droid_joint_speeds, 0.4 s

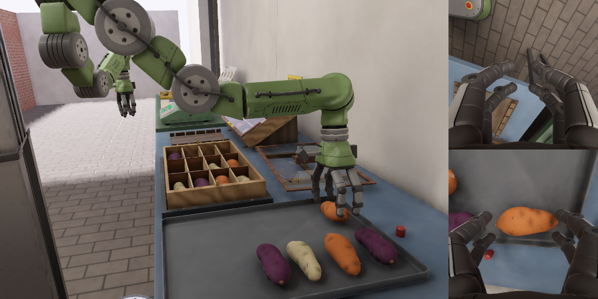R joints 20 37 -4 58 135 110 50, 569 -415 44, -4 -15 -99, 27 95 -16, 87, tips 18 -51 147, 18 52 146, -18 52 147, -18 -52 147. L joints 60 -11 49 76 117 151 -27, 276 539 142, 0 0 -100, -12 99 0, 19, tips 19 17 146, 18 -17 146, -18 -17 146, -18 16 147. Torso joints 789. Base. Camera 54 -891 398, 42 86 -31, 89 -45 -4

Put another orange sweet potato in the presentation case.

[0.00, 0.04, -0.05, -0.10, 0.07, -0.14, 0.09, 0.49, 0.000, 0.018, 0.000, 0.000, -0.013, 0.000, 0.000, -0.023, 0.000, 0.000, 0.022, 0.000, 0.00, 0.00, 0.00, 0.00, 0.00, 0.00, 0.00, 0.85, 0.000, 0.000, 0.000, 0.000, 0.000, 0.000, 0.000, 0.000, 0.000, 0.000, 0.000, 0.000, 0.000, 0.000, 0.000, 0.000]
